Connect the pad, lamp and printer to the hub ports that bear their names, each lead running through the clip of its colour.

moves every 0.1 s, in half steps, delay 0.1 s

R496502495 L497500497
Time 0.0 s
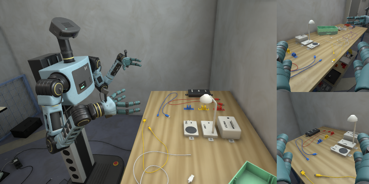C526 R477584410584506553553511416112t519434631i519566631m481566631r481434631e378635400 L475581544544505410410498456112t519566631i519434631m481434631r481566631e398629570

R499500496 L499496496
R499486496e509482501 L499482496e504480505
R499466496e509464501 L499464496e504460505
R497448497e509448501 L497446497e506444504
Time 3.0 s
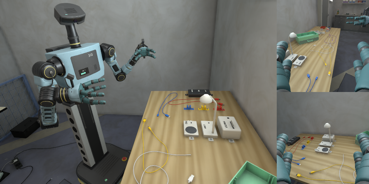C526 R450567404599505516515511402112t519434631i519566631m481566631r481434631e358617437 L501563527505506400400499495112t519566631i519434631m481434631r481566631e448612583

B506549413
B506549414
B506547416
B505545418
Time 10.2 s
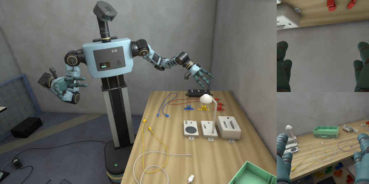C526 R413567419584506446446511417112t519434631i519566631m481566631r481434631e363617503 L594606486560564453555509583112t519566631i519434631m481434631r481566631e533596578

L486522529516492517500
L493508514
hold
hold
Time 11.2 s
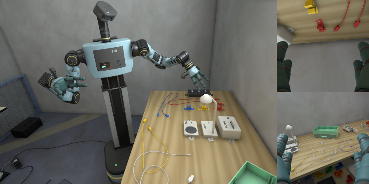C526 R413567419584506446446511417112t519434631i519566631m481566631r481434631e363617503 L591612493554577465549506587112t519566631i519434631m481434631r481566631e535594579

hold
L497500503t500492500i500508500m500508500r500492500
L497502503502500499500t500488500i500512500m500512500r500488500
L500506504503500501500t500488500i500512500m500512500r500488500
L500512504506502504500t500489500i500511500m500511500r500489500
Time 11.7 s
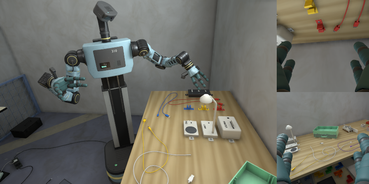C526 R413567419584506446446511417112t519434631i519566631m481566631r481434631e363617503 L591612493554577465549506587104t519560631i519440631m481440631r481560631e534594579

L502516506507502506500t500489500i500511500m500511500r500489500
L504520505509502507500t500489495i500511497m500511497r500489497
L508524503510504509500t500489489i500511492m500511492r500489492
L512526502512504513500t500484483i500513486m500513486r500487486
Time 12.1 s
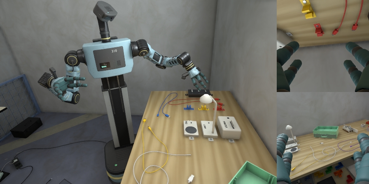C526 R413567419584506446446511417112t519434631i519566631m481566631r481434631e363617503 L591615494551580468549503587073t519544629i519454630m481454630r481546630e535593579

L514528503512504514500t500486484i500516483m500516483r500484483
L518530501513506516500t500488488i500513486m500513486r500487486
L522534500516506517500t500491493i500510489m500510489r500490489
L525536498516508519500t500491496i500509493m500509493r500491493
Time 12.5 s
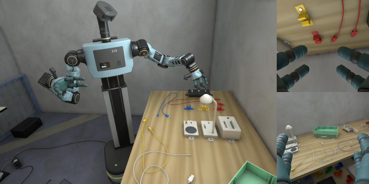C526 R413567419584506446446511417112t519434631i519566631m481566631r481434631e363617503 L594620494543586473552501586040t519527611i519471614m481471614r481529614e539592577

L527536498517508521500t500491498i500508496m500508496r500492496
L531532496517508521500t500494499i500509498m500509498r500491498
L533530495517508521500t500497499i500502498m500502498r500498498
L533528495515510522500t500494497i500507496m500507496r500493496
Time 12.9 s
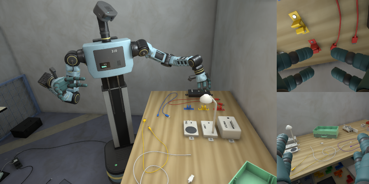C526 R413567419584506446446511417112t519434631i519566631m481566631r481434631e363617503 L599627493530593480556500583022t519518609i519480609m481480609r481520609e546588572

L533526497515510520500t500499500i500503499m500503499r500497499
L532524500514512518500t500496498i500507497m500507497r500493497
L531522503514512518500t500501501i500500501m500500501r500500501
L529522503514514518500t500502501i500499502m500499502r500501502
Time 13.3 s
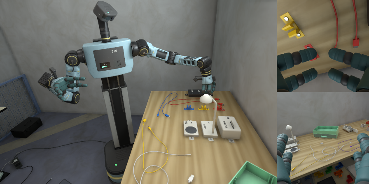C526 R413567419584506446446511417112t519434631i519566631m481566631r481434631e363617503 L604632492518598487561499579014t519515607i519485607m481485607r481515607e552583565

L527520504513514516500t500503502
L526518507513514512500
L525514507511512511500
L521512509510510509500
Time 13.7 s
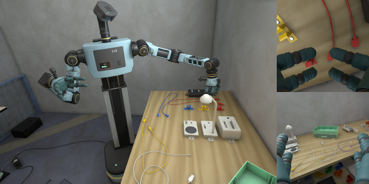C526 R413567419584506446446511417112t519434631i519566631m481566631r481434631e363617503 L609636493507600494567500574018t519517609i519483609m481483609r481517609e557578558

L516510509507508508500
L512508508507508506500
L509506507506508504500
L507502506504506505500
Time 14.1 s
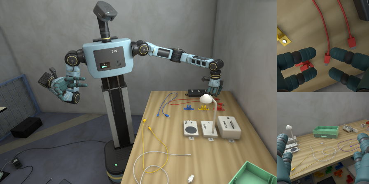C526 R413567419584506446446511417112t519434631i519566631m481566631r481434631e363617503 L612638494502600498571500570018t519517609i519483609m481483609r481517609e559575552

L504502505503504503500
L501500504
hold
hold
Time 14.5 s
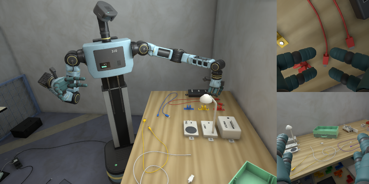C526 R413567419584506446446511417112t519434631i519566631m481566631r481434631e363617503 L613639495500600500573500568018t519517609i519483609m481483609r481517609e560575550

hold
L499508503500498500500
L500520506500494500500
L501538508500490500500
L500550511500488500500
